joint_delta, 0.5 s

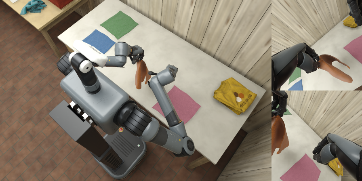R joints 15 49 -35 143 24 -85 50, 453 -117 1172, 2 4 -100, 97 24 2, 0, tips 15 38 122, 24 52 125, 6 53 124, -13 53 121. L joints 16 37 -42 142 10 -102 56, 433 101 1172, -1 1 -100, -100 5 1, 0, tips 18 -44 121, 25 -60 125, 6 -61 125, -13 -53 121. Torso joints 872. Base. Camera -95 -410 2230, 30 32 -90, 66 -75 -4

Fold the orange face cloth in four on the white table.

R447480509483448565543512t501495501i501510500m500508501r500507500 L515491522464508499506499t504472484i498522490m500512494r500499500 B500500500
